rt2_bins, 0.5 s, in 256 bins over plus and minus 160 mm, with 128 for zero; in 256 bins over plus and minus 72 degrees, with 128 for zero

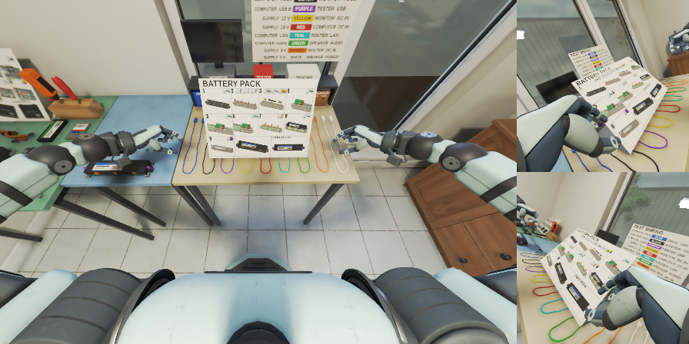R 491 -265 177, 8 59 -80, 82 42 39, 18, tips 12 18 104, 13 61 106, 5 37 62, -8 34 55. L 490 265 179, 11 -58 -81, -82 40 -40, 18, tips 12 -18 105, 13 -61 106, 5 -37 63, -8 -34 55. Base. Head 0 58. Camera 122 0 609, 53 0 -85, 0 -100 0

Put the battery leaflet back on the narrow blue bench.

0 153 130 135 174 163 106 200 128 128 128 128 128 128 128 128 128 128 128 128 152 121 136 81 162 151 199 128 128 128 128 128 128 128 128 128 128 128 128 128 128 128 128 128
